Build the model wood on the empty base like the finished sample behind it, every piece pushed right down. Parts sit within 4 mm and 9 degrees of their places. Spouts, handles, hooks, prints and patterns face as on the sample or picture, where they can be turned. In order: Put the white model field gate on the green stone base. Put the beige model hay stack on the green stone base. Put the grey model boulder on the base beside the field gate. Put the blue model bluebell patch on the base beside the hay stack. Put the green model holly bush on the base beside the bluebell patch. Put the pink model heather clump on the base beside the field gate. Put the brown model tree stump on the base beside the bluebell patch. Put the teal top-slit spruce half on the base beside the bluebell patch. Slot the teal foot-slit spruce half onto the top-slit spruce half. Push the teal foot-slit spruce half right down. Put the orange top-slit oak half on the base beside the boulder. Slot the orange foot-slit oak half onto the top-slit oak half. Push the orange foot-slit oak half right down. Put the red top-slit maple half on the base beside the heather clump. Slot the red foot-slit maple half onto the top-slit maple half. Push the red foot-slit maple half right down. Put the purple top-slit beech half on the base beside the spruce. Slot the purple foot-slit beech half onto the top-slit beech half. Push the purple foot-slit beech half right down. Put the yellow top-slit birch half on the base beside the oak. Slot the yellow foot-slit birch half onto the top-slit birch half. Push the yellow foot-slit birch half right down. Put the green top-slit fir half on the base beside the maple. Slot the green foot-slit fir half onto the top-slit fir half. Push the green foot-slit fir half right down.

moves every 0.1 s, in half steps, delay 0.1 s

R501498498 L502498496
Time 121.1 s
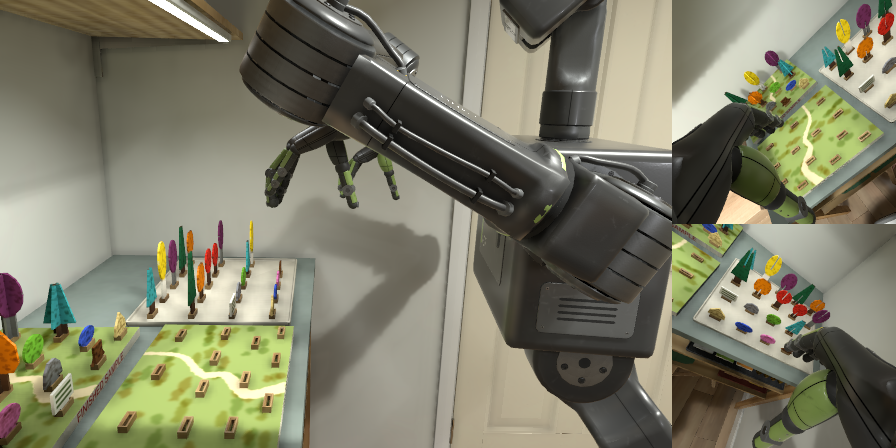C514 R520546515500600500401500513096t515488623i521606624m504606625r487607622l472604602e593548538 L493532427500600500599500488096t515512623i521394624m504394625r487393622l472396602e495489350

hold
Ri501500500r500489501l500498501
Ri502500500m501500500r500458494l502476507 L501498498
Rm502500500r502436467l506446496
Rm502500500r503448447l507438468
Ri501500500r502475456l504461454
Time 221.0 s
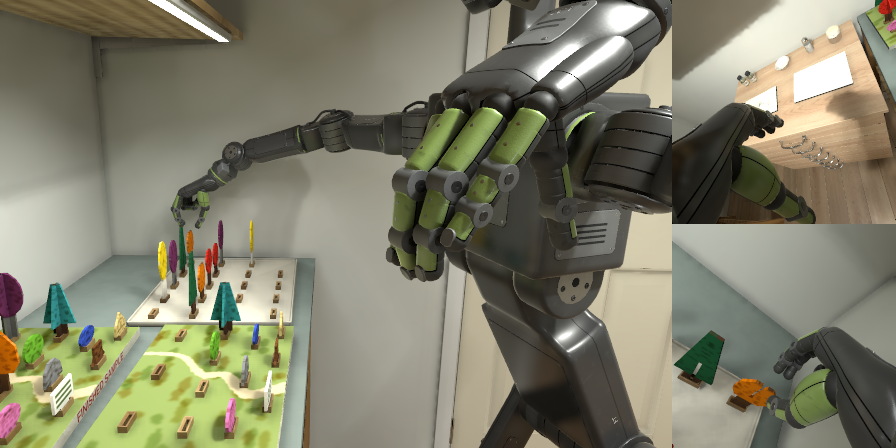C514 R404578566486599499401486495026t515526624i523567625m507568625r490540566l479539560e503514548 L525517316499600500593501537096t515512623i521394624m504394625r487393622l472396602e610507303

hold
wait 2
R502496496
R503496495
hold
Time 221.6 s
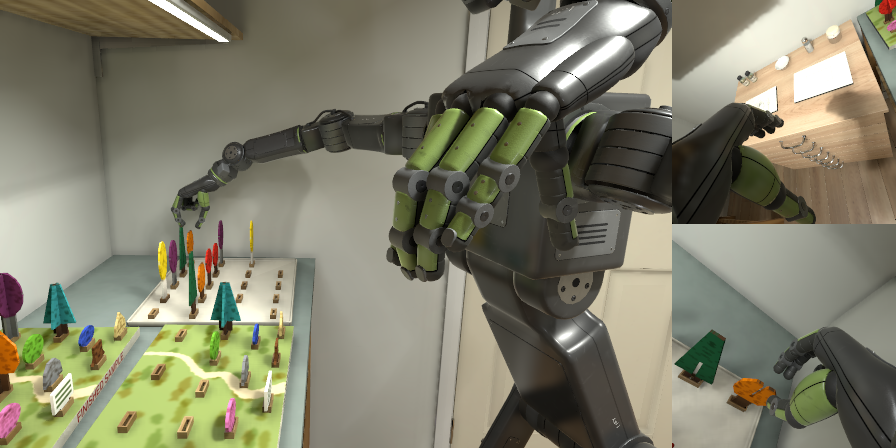C514 R404578565486599500401486495026t515526624i523567625m507568625r490540566l479539560e503514548 L525517316499600500593501537096t515512623i521394624m504394625r487393622l472396602e610507303

R503496499
hold
hold
R502508496t500505500i500496500m500495500
R502520496499502502500
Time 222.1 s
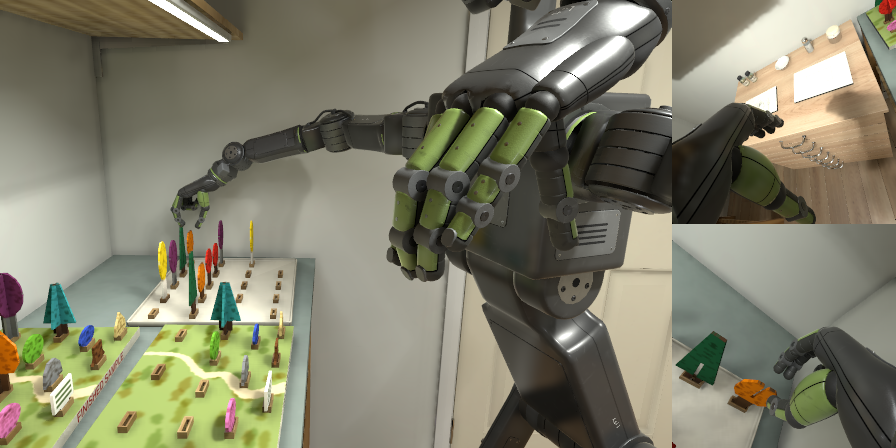C514 R404578565486599500401486495025t515527625i523566625m507567625r490540566l479539560e503514548 L525517316499600500593501537096t515512623i521394624m504394625r487393622l472396602e610507303

R503526499t500505500i500496500m500495500
R503524499t500505500i500496500m500494500
R503516499t500505500i500496500m500495500
R501508498t500505500i500496500m500494500
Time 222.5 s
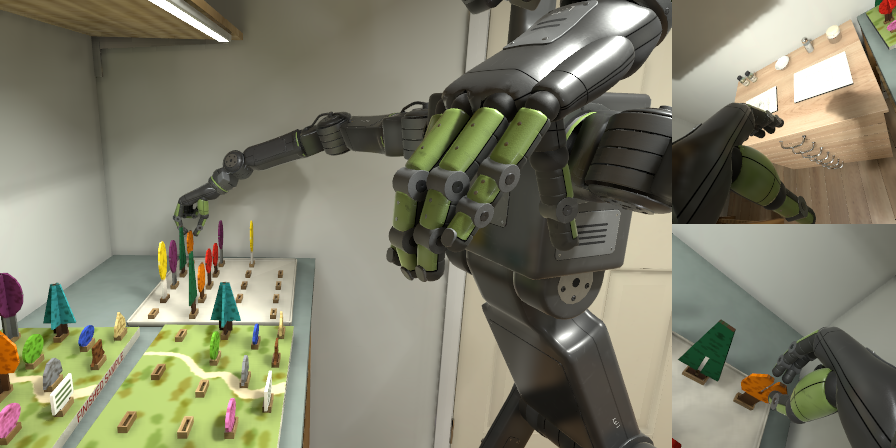C514 R404584565486599499401486495012t515533625i523561625m507560626r490540566l479539560e502515547 L525517316499600500593501537096t515512623i521394624m504394625r487393622l472396602e610507303

R503502499t500505500i500495500m500494500
R503500499t500505500i500495500m500494500
Rt500505500i500495500m500494500
Rt500501500i500495500m500499500
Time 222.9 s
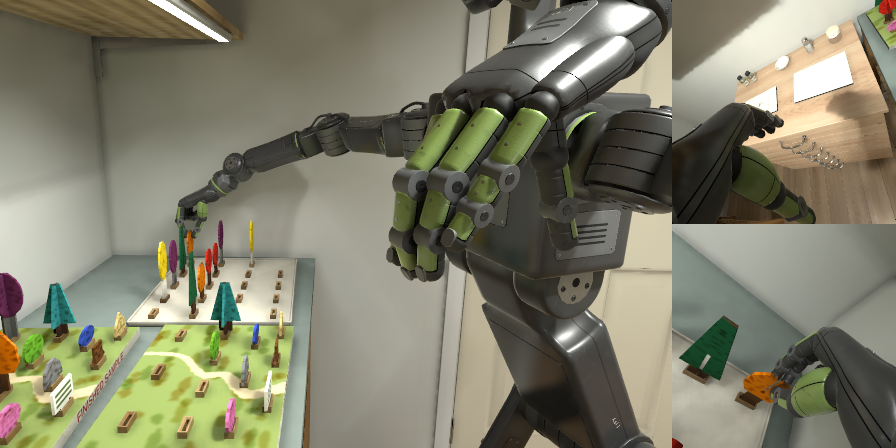C514 R404584565485599499401485495002t515538625i524555625m507554626r490540566l479539560e502516547 L525517316499600500593501537096t515512623i521394624m504394625r487393622l472396602e610507303

Rt500500499i500495500
R503496499t502518493i499494497m499491495r500500499l500500499
R503480499t504534484i497487493m498483490r500500497l500500497
R503458499t506544475i495482490m497479487
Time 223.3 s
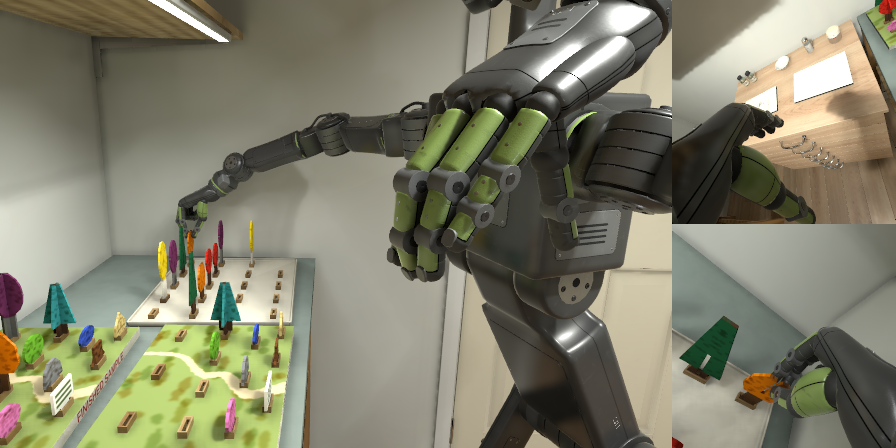C514 R404583565486599500401486495000t515540624i524553625m507553626r490540565l479539559e502515547 L525517316499600500593501537096t515512623i521394624m504394625r487393622l472396602e610507303

R503430493t506541476i495481490m497479487r500500497l501500497
R506410483r500500497l501501497
R512400470m497478486r500500497
R516402455r500500497l500500498
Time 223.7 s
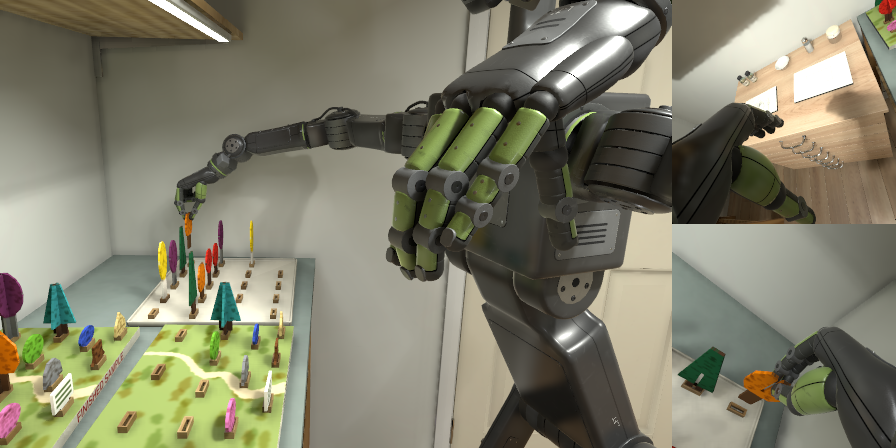C514 R405567562485599499401485496000t515541624i523554625m507553626r491540561l479540555e508512551 L525517316499600500593501537096t515512623i521394624m504394625r487393622l472396602e610507303

R521410439r500500497l500500498
R525420430
R528432420
R530442410r499501498l500501498
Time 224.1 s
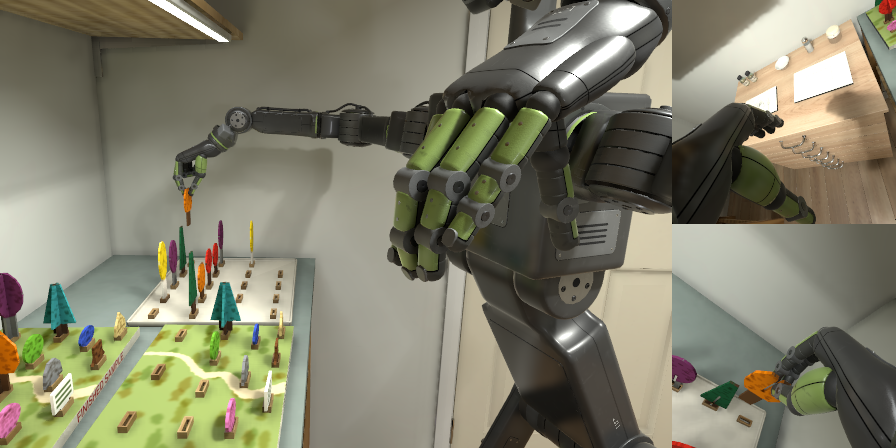C514 R409550547485599499401485496000t515541624i523554625m506553626r491540559l479540553e515512554 L525517316499600500593501537096t515512623i521394624m504394625r487393622l472396602e610507303

R533454405499500497500
R534462401
R533470399
R533476399r500502499l500501499
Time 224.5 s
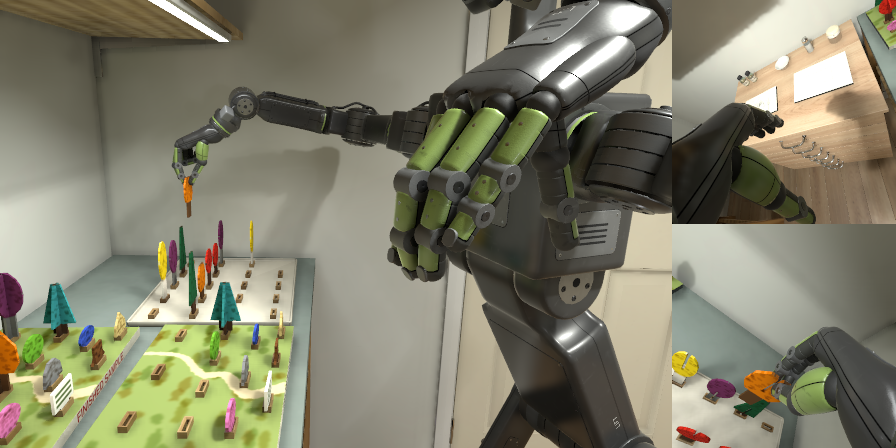C514 R416541526486599499401486496000t515541624i523554625m506553626r490540557l479541552e517511554 L525517316499600500593501537096t515512623i521394624m504394625r487393622l472396602e610507303

R534480397
R536484398
R536488398
R533490399500502500500
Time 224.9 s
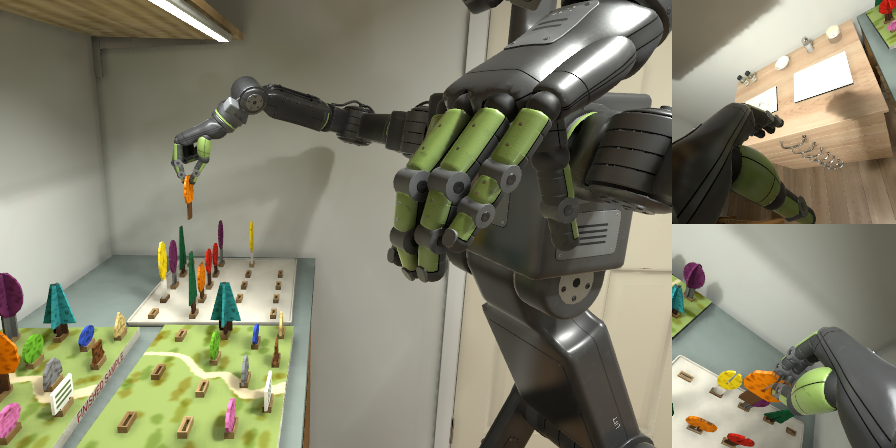C514 R423538504486599499401486496000t515541624i523554625m506553626r490542556l478542551e512510553 L525517316499600500593501537096t515512623i521394624m504394625r487393622l472396602e610507303

R534494397
R534496397e451482473 Le498500499
R536498398
R535498400
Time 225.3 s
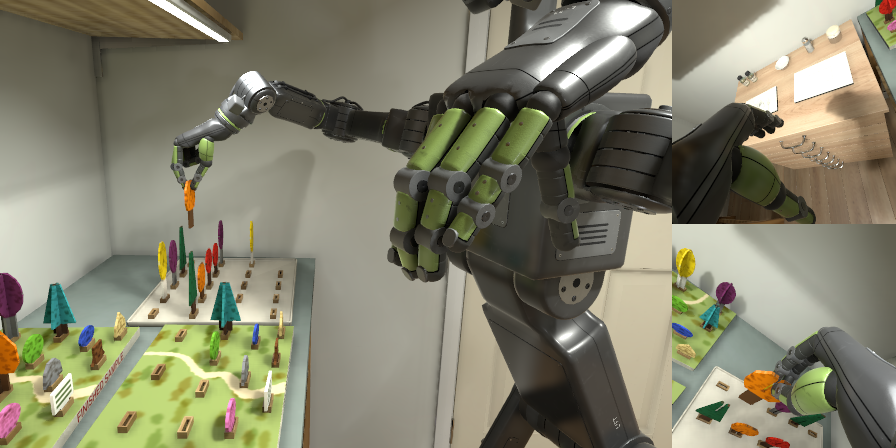C514 R430537482485599499401485497000t515541624i523554625m506553626r490542556l478542551e502507547 L525517316499600500593501537096t515512623i521394624m504394625r487393622l472396602e610508303

R536504398499500497500
R533504399
R533506399e435472435
R535508400t505539477r500501500
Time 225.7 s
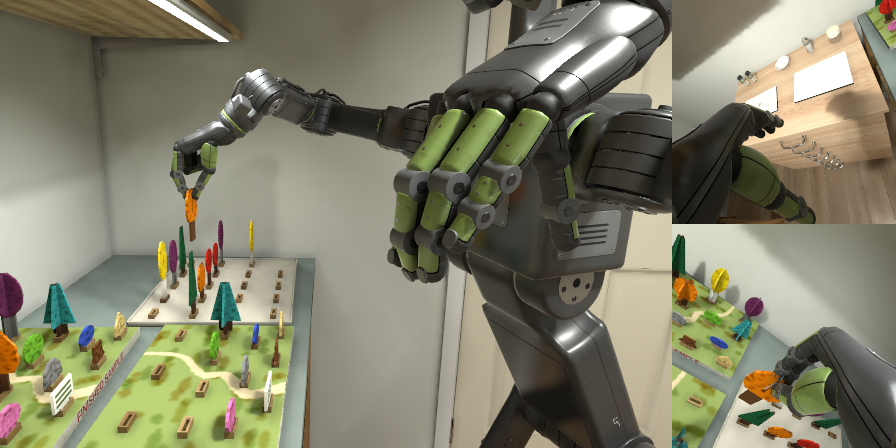C514 R437539460486599499401486497000t515541624i523554625m506553626r490542556l478542551e488502535 L525517316499600500593501537096t515512623i521394624m504394625r487393622l472396602e610508303

R535510400
R534516401
R534524403500502500500
R533530405e450494398
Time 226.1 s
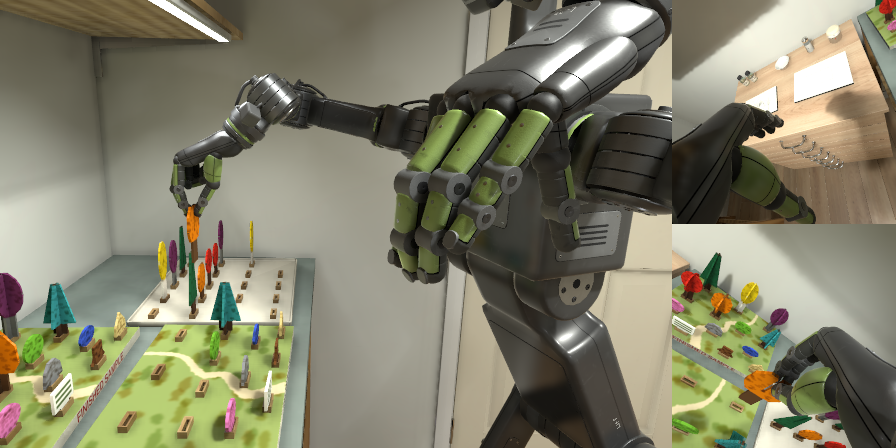C514 R443542438486599499401486498000t515541624i523554625m506553626r490543556l478542551e475500516 L525517316499600500593501537096t515512623i521394624m504394625r487393622l472396602e610508303

R532538407e458498399
R530544410
R528558420
R525570432
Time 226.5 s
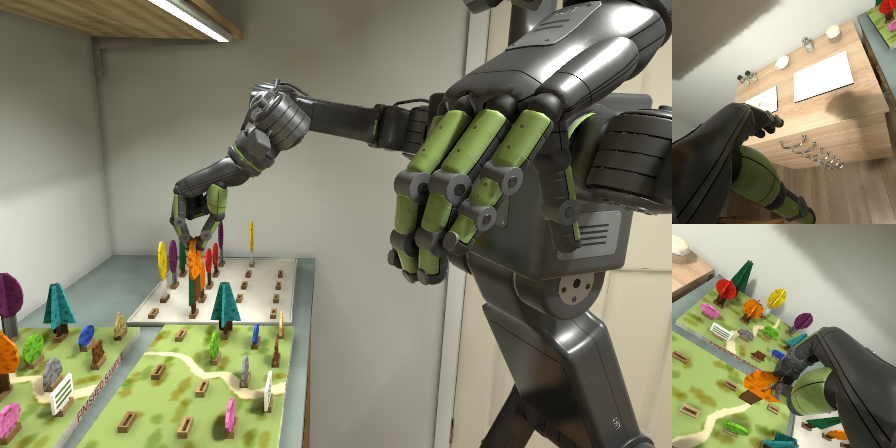C514 R450553418486599499401486498000t515541624i523554625m506553626r490543556l478542551e468502495 L525517316499600500593501537096t515512623i521394624m504394625r487393622l472396602e610508303

R519582449
R513584466e493546453
R508570484e496534470
R504548495
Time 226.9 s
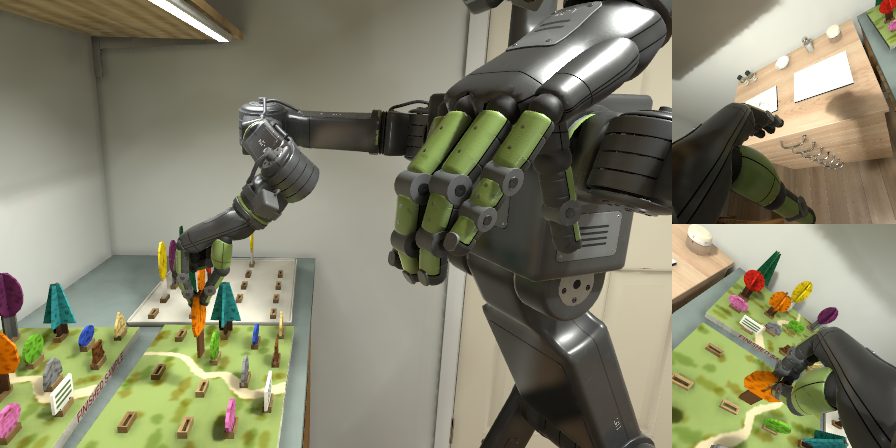C514 R452570409486599499401486498000t515541624i523554625m506553626r490543556l478542551e466511483 L525517316499600500593501537096t515512623i521394624m504394625r487393622l472396602e610508303

R502524501
R503508503
hold
hold
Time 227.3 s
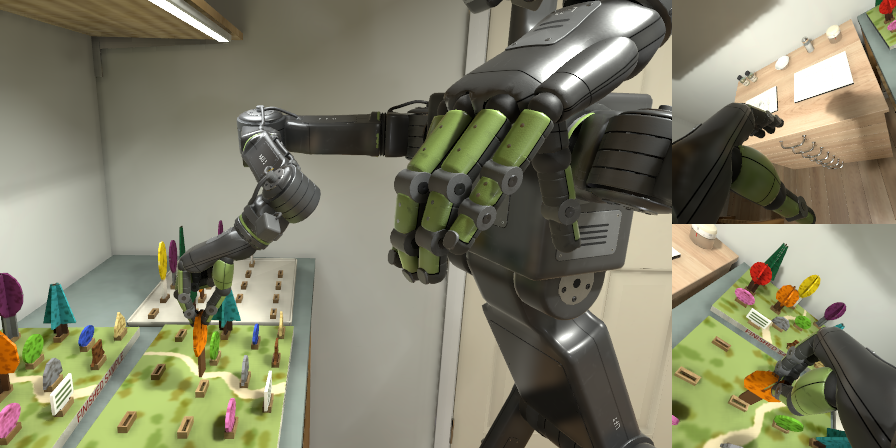C514 R453573409486599499401486498000t515541624i523554625m506553626r490543556l478542551e466513483 L525517316499600500593501537096t515512623i521394624m504394625r487393622l472396602e610507303

hold
hold
R500498504
R499498506
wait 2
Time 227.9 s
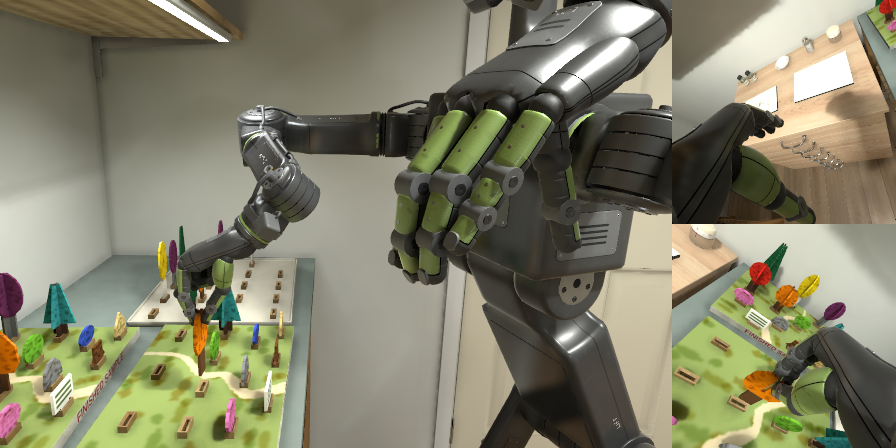C514 R452573410486599499401486498000t515541624i523554625m506553626r490543556l478542551e466513484 L525517316499600500593501537096t515512623i521394624m504394625r487393622l472396602e610507303

hold
R503506499500498500500
R502514496502496501500
R501518498
R500514500
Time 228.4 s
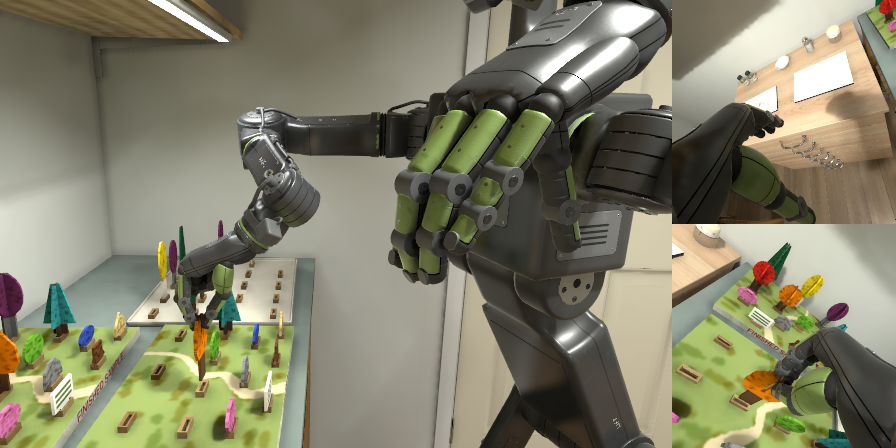C514 R452576409486599500401486496000t515541624i523554625m506553626r490543556l478542551e466514483 L525517316499600500593501537096t515512623i521394624m504394625r487393622l472396602e610507303

R501512503
R501510503i496480489
R501508503
R501508503
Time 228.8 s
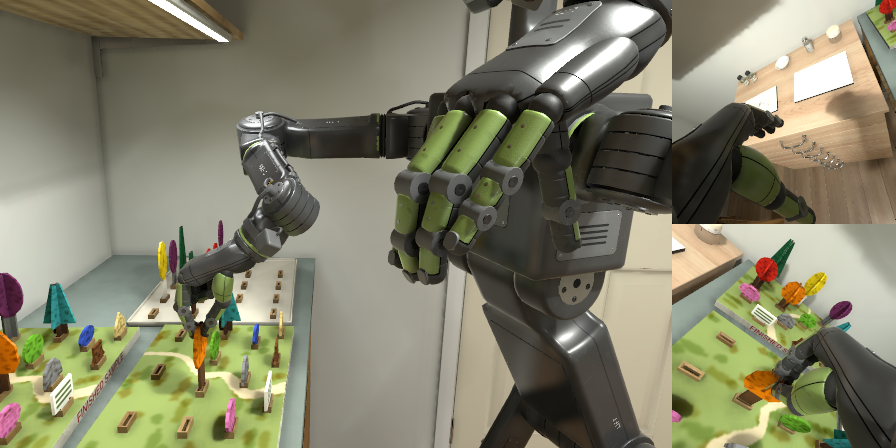C514 R452579409486599500401486496000t515541624i522554625m506553626r490543556l478542551e466516482 L525517316499600500593501537096t515512623i521394624m504394625r487393622l472396602e610507303

R501512503
R503516503
R505522503
R505528503
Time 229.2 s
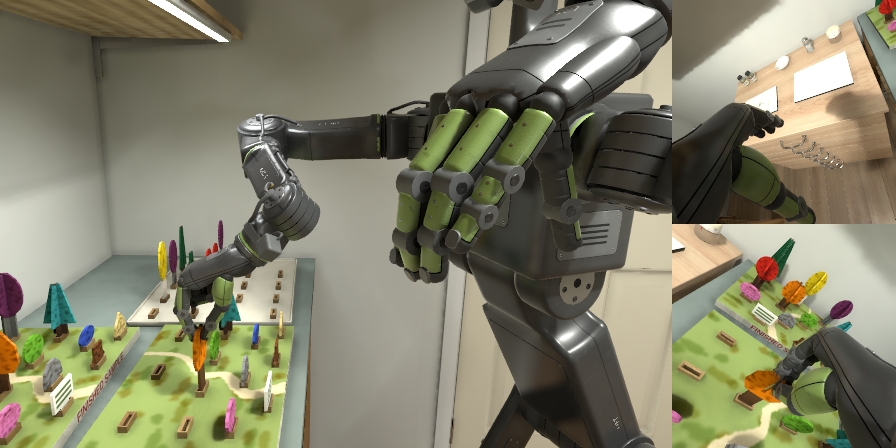C514 R452580409485599499401485496000t514541624i522554625m506553625r490543556l478542551e466517482 L525517316499600500593501537096t515512623i521394624m504394625r487393622l472396602e610507303

R504530502t507540476i497481490m498479487
R504528502
hold
R502508505501500498500
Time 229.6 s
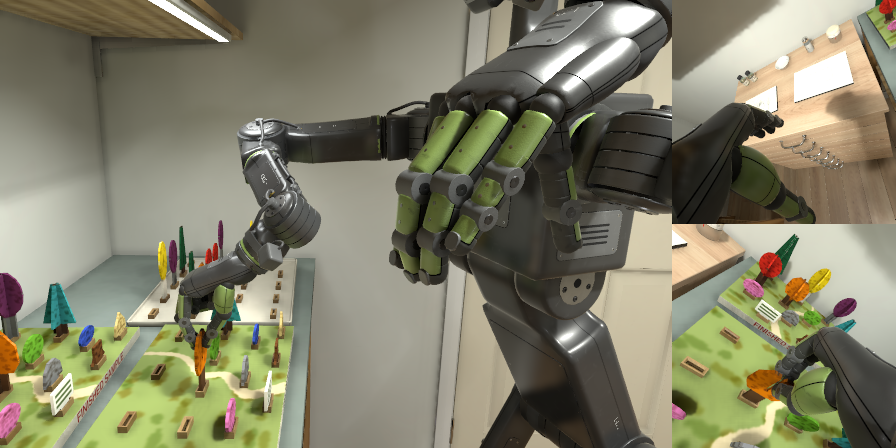C514 R452582409485599500401485496000t514541624i524553625m506553626r490543556l478542551e466518482 L525517316499600500593501537096t515512623i521394624m504394625r487393622l472396602e610507303

Rt505531484i496486494m498483491
R503504503t501511496i499495498m500494497e499494497
R500500504t500499500i501501500m500501500
R498498504t500497500i501503500m499503500
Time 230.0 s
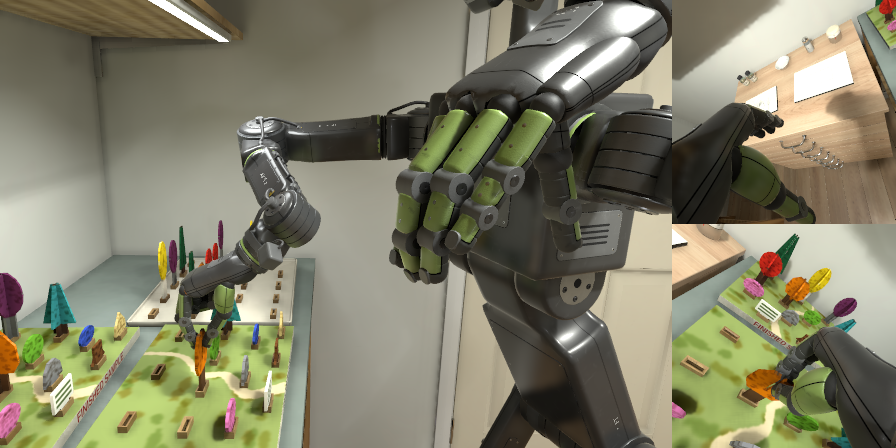C514 R453582409486599500401486496000t515540624i523555625m507554626r490543556l478542551e466517482 L525517316499600500593501537096t515512623i521394624m504394625r487393622l472396602e610507303

R501494503t500495500i500505500m499505500
R501476503t500486500i500514500m500514499r500498503l500499504
R501454507i500511500m500512499r500497504l500499503
R496434522t500491500i500507500m500508499r500498506l501498506
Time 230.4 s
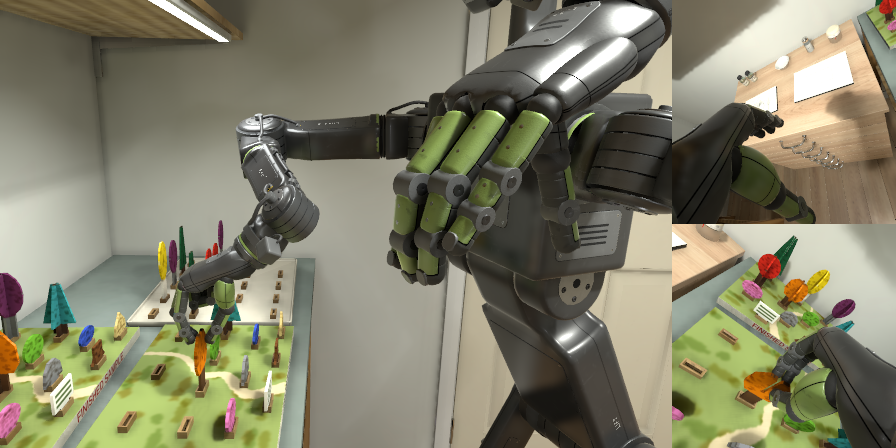C514 R452578409486599500401486496022t515528624i524566625m507566625r490541559l478541553e466515483 L525517316499600500593501537096t515512623i521394624m504394625r487393622l472396602e610507303

R492424542t500498500m500502500l500500503e502454547 Le498500499
R483434571l500500503e510456575
R477454593r500500502l500500502
R473472606r500500502
